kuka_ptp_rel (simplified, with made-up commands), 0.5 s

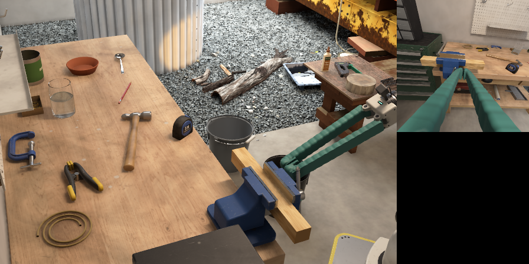R joints -29 -32 138 35 17 140, 480 313 976, 67 56 -49, 65 -76 0, 0. Torso joints 26. Camera 334 1344 1749, 32 -77 -55, -92 -39 2

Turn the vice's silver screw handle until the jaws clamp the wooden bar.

PTP_REL {A1 0.52, A2 -0.26, A3 -0.02, A4 4.21, A5 0.43, A6 -4.58}
GRIP(0.2)
